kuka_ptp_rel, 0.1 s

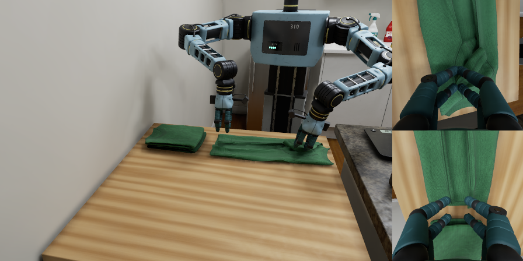R joints 88 35 -103 91 -95 73 -134, 512 -139 935, 6 1 -100, 98 20 6, 23, tips 19 -20 131, 19 20 131, -19 20 131, -19 -20 131. L joints 65 40 -79 83 -90 79 -135, 491 152 903, -15 -28 -95, -98 -9 18, 0, tips 19 5 131, 19 -5 132, -19 -7 130, -19 7 130. Torso joints 762. Base. Camera 1530 210 1425, -82 -38 -43, -41 91 -2

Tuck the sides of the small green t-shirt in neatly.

L: PTP_REL {A1 0.21, A2 -0.19, A3 -0.67, A4 0.77, A5 -1.54, A6 -0.17, A7 0.78}
